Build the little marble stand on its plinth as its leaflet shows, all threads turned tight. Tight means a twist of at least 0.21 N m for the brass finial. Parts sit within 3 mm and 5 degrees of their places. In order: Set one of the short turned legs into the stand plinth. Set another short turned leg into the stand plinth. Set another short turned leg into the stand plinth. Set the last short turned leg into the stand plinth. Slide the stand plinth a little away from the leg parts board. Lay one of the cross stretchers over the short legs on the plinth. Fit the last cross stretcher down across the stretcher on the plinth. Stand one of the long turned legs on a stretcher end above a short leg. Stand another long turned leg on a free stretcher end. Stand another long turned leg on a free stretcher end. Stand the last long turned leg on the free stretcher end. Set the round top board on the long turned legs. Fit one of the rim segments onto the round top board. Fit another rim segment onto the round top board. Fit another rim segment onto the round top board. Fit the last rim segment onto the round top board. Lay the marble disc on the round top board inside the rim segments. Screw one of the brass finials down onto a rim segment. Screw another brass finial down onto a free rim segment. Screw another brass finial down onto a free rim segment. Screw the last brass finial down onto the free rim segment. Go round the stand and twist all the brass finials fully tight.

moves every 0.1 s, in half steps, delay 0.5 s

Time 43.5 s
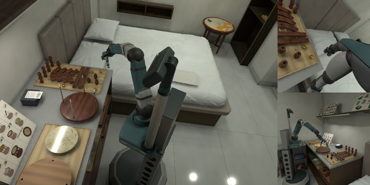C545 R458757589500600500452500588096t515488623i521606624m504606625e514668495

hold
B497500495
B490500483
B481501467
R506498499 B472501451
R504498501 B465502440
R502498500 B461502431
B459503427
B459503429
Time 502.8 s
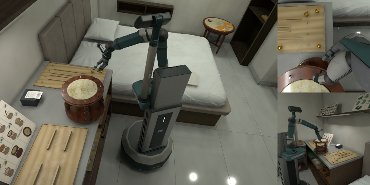C545 R444746549436563455528573562027t515517624i515575625m506544574e554660549

R490534517531442506500
R490538517533442506500
R490542515533442506500
R490546514535442505500
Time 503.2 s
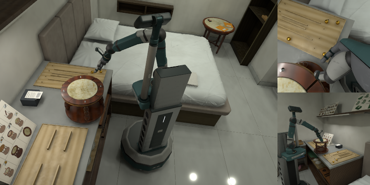C545 R443753552455570444493559580017t515524623i516569624m506543573e550661550

R492550513535442505500
R492556513535444505500
R491564511535444503500
R491570511537444503500
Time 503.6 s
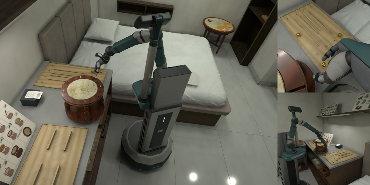C545 R441761556476581447455539580026t515519624i515575625m506544574e544662551

R493578509537444505500
R495582509537446505500
R497578506533454504500
R497568506527462502500
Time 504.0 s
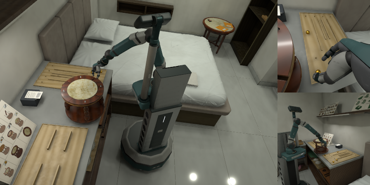C545 R440772559492592463424519562026t515519624i515575625m506544574e535666553

R499548504520474501500
R498528502512484502500
R498512502506492501500
hold
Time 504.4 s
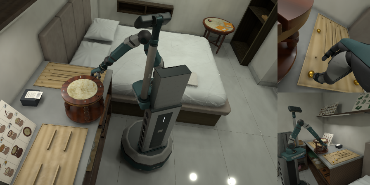C545 R439789562500599487405504531026t515519624i515575625m506544574e524672555

R500500500
hold
hold
R500506500
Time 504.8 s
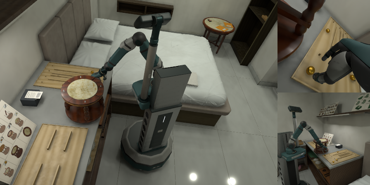C545 R438798563500600500401500515026t515519624i515575625m506544574e519675555

R500516500
R500528498
R498540498
R498544498
R500540500
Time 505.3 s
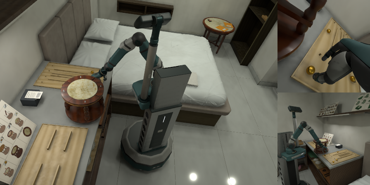C545 R438799563500600500401500514026t515519624i515575625m506544574e519675555

R500528500
R500520500
R500510500
hold
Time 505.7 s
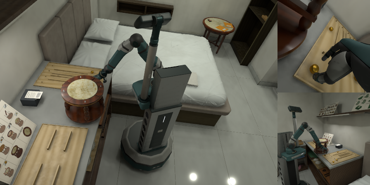C545 R438807563500600500401500514026t515519624i515575625m506544574e514679556

hold
R500500500t500504500i500496500
hold
Rt500504500i500496500
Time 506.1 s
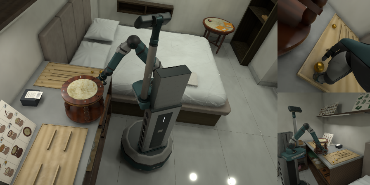C545 R438811563500600500401500514026t515519624i515575625m506544574e511682556

Rt500504500i500496500
Ri500496500
Rt500504500i500496500
Rt500504500i500496500
Rt500504500i500496500
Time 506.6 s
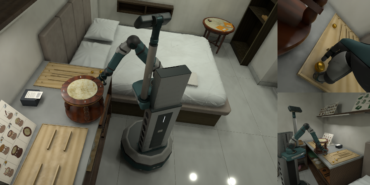C545 R438811563500600500401500514021t515522624i516572625m506544574e511682556

Rt500504500i500496500
Rt500502500i500498500
Rt500506498i500494498m500500498
Rt501511497i501489497m500500497
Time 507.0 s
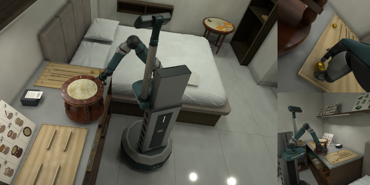C545 R438811563500600500401500514015t515525624i516568625m506544574e511682556

Rt501512496i501488496m500500497
Rt501513497i502488497m500500497
Rm500500497
Rm500500497
Rm500500497
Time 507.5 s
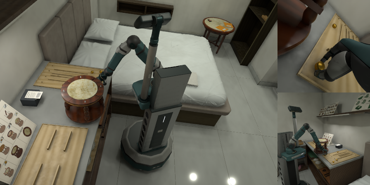C545 R438811563500600500401500514012t515528624i515566625m506544573e511682556

hold
R500490500m500500497
R502478500
R504454497m500500497
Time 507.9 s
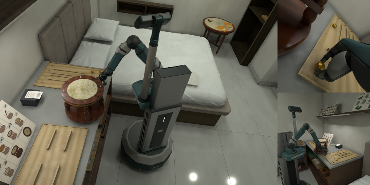C545 R438811563500600500401500514011t515528624i516566625m506544570e511682556

R505432495
R516412488500498500500
R527400478500496500500i501487496m500501498
R534394471500494500500
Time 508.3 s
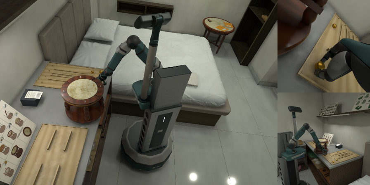C545 R438809563500600500401500514011t516529624i516566625m506544566e512681556

R538394469500494498500
R540394466500494498500
R540394466500492498500
R537394463500492500500
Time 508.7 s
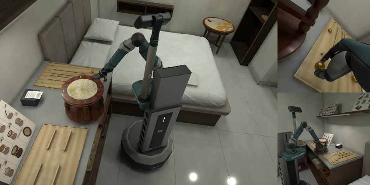C545 R441792560499600500401500513011t516529624i516566625m506544564e525671554

R535396457500490498500
R526404442500486498500
R516412427500482498500
R502428409500478498500
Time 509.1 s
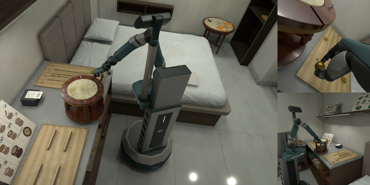C545 R448773555500600500400500509012t516528624i515565625m506545563e546662550

R490446396500476500500
R476468386498474500500
R468482381498476500500
R464488380498476498500
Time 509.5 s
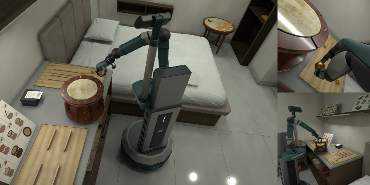C545 R454752545500600500400500500012t516528624i515565625m506545563e563659548

R464492380500476500500
R465492378498478500500t499512497i502488497
R465492380498480500500
R465492380498480500500
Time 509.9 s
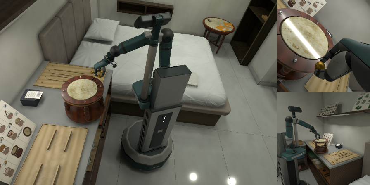C545 R451742522500600500402500481012t516528624i515565625m506545563e560659546

R466494384498482500500
R470502397498484500500
R477510416498488502500
R487518447498492502500
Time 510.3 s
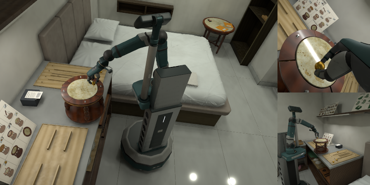C545 R444740502500600500405500468012t515528624i515566625m506545563e549661541

R497522474
R501516492
hold
hold
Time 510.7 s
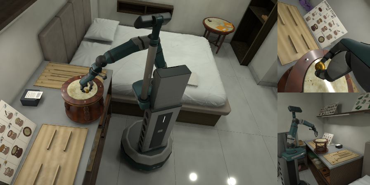C545 R437740481501600501410501456012t514529624i515566625m506545563e538666533

hold
R500502500
R500506498t502512497
R502510498
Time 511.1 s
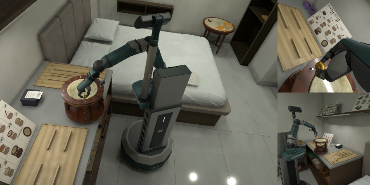C545 R436743476500600500411500454012t514529624i515566625m506545563e536667531

R502512498
R500510498
R500510498
R500510498
R502512500
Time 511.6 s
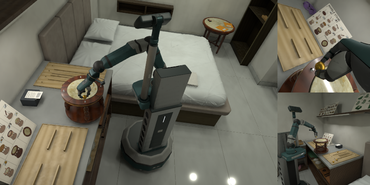C545 R436744475500600500411500454012t514528624i515566625m506545563e536667531

R502512500
R500512500
R500510500
R500510502
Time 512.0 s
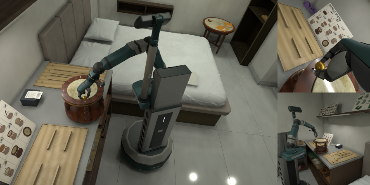C545 R436747475500600500411500454012t515528624i515566625m506545563e535668530

R500510502
R500510500
R500508500
R500508500
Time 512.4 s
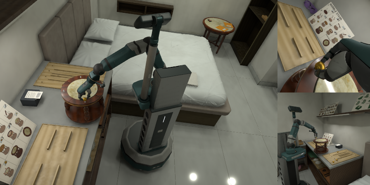C545 R436749475500600500411500454012t515528624i515566625m506545563e534668530

hold
hold
R500500500 B500500500
hold
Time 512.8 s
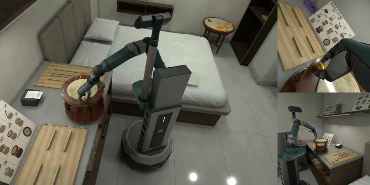C545 R436751475500600500411500454012t515528624i515565625m506545563e534668530

hold
hold
hold
hold
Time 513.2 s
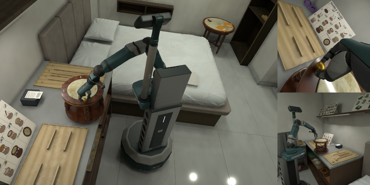C545 R436751475500600500411500454012t515528624i515565625m506545563e534668530

R502502500t501506499i501494499
R504502499t500499500i500499500
R506502501t500498500i500502500
R508502503502500498500t500496500i500504500
R509500505t500489500i500509500m500499503
R509500505t500488500i500512499m500499507
R509500505i501512499m500499509
R507500505i501505500
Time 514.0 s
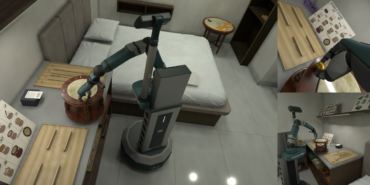C545 R437752475500600500411500454014t515527624i515568626m506545563e534668530

R507500505i500499500m500500505
R507500505t501499500
R506498503m500500502
R506500503500500498500i500498500
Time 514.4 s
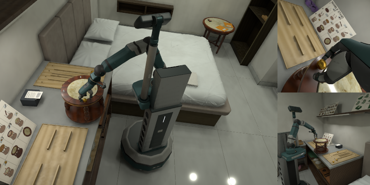C545 R438752476501600500411501454030t514516624i515580625m506543569e535668531

R507500505i500497500
R507500505i500495500
R504500512500502500500
R500500518i500492500
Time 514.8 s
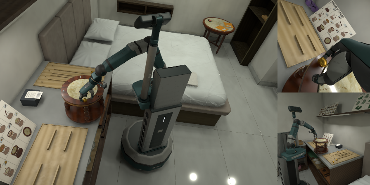C545 R440752477501600500411501454033t515514624i515582625m506543574e536667531

R503500524500504498500i501490500
R509500523i501489500
R515500518i501488500
R520500513500500500500i501487500
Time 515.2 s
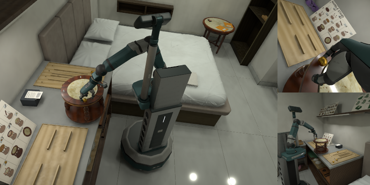C545 R440752478501600500411501455035t515514624i515585625m506543574e537667532

R523500505
R524500497500496500500i502491499
R523500489
R518500483502494500500i502499500
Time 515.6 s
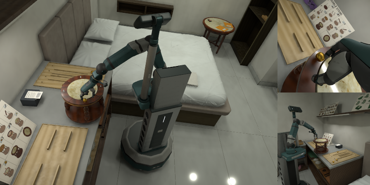C545 R441752482501600500410502457034t515514624i514583625m506543574e539666533

R511500480i501503500
R507500479500496500500i501505501
R501502478500496500500i500507501
R493502479i500508501
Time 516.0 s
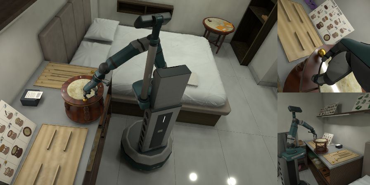C545 R445752482501600500410501456028t515514624i515571625m506543574e542664534

R488502484i499509500
R482502488i499510500
R479502495i498512500
R476500503500502500500i497512500
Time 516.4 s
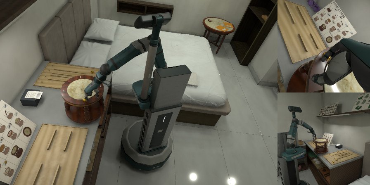C545 R447752478501600501412501453028t515514624i517572625m506543574e542664533

R477500511500504500500i497510500
R480498519500506500500i497506500
R485500524500506500500i497500500
R493500525500506500500i499497500
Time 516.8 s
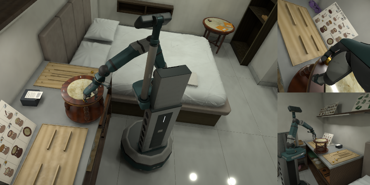C545 R444752475501600501412502452030t515514624i517576625m506543574e539666531

R501500522i499495500
R507500521500502500500i500494501
R512498516500502500500i501493501
R516498512i502491501
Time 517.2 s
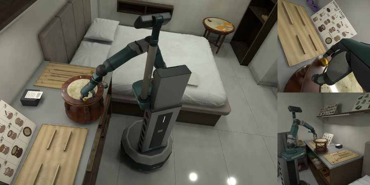C545 R440752479502600501411502455036t515514624i514587625m506543574e537667532

R521500505i502492500
R522500499500498500500i503491500
R523500489500496500500i503492499
R520500481502494500500i503494500
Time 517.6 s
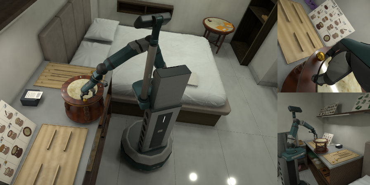C545 R441752482502600501410502457035t515514624i513585626m506543574e539666533

R513502476502494500500
R507502475500494500500i502502500
R500502474500496500500i501505500
R495502476500496500500i501508501
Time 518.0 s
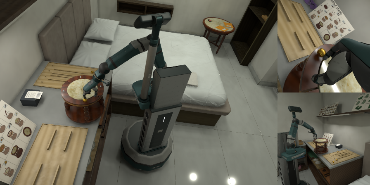C545 R445752483501600500410501456030t515514624i514576625m506543574e542664535

R487502482i500509501
R482500486i499511501
R479500493i498512501
R476500501500502500500i498512500
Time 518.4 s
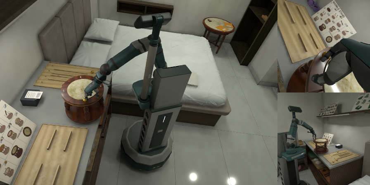C545 R447752478501600501412501453028t515514624i517571625m506543574e542664533

R477500511500504500500i498509500
R480500519500506500500i498505499
R487500522500506500500i497500500
R495500523500504500500i497497500
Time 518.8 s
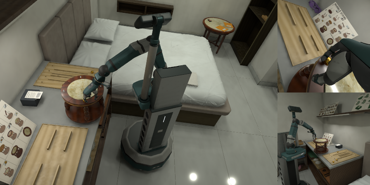C545 R444752475501600501412501452031t515514624i518577626m506543574e539666532

R501500522500504500500i498495500
R507500521i499493500
R512498516500502500500i501492500
R516498512i501492500
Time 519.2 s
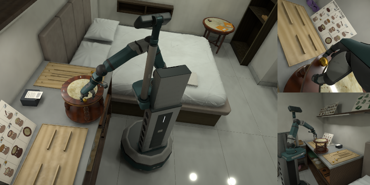C545 R440752478502600501411502455036t515514624i516587625m506543574e537667532

Ri502492500
R506500501i502492500
Ri503493500
hold
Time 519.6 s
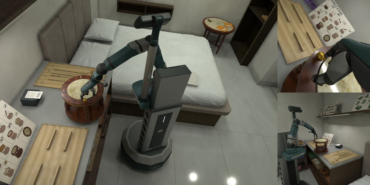C545 R441752482501600501410502457035t515514624i513584625m506543574e539666533

hold
Ri502497500
hold
Ri502499500
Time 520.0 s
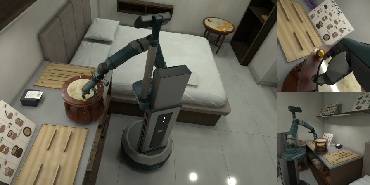C545 R442752483501600501410502457032t515514624i514578625m506543574e540665534

hold
R509500495
R517500492500498500500i501500500
R522500487500496500500
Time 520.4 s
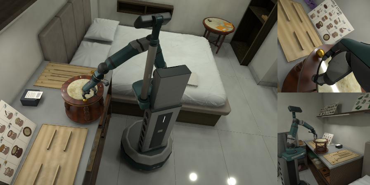C545 R442752483502600501410502457031t515514624i515577625m506543574e540665534

R522500481500494500500i502501500
R515500476502494500500
R508500473500494500500i501505501
R500502474500494500500i501507501
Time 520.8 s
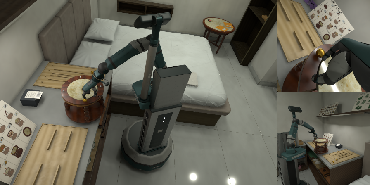C545 R444752483502600500410502457031t515514624i515577625m506543574e541665534

R495502475i500509501
R487502480i500510501
R482502484i499511501
R479502493i498513500
